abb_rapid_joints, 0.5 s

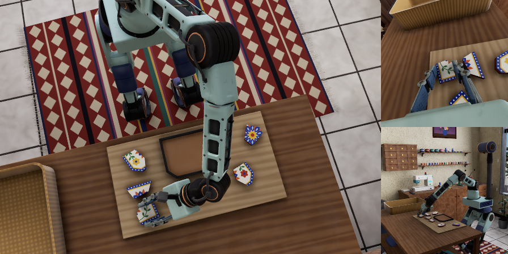R joints -26 61 -31 80 -27 49 -67, 629 -139 45, 6 -73 -68, -100 -9 0, 48. Torso joints 301. Camera 638 -12 1062, -23 7 -97, 27 96 1
MoveAbsJ [-25.7,61.1,-31.2,80.0,-27.0,49.5,-67.3], vmax, fine, tool0;
g_MoveTo 48.3;
Set_torso [300.7];

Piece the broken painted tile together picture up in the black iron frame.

MoveAbsJ [-30.4,53.7,-33.8,92.3,-33.5,39.4,-68.6], vmax, fine, tool0;
g_MoveTo 34.7;
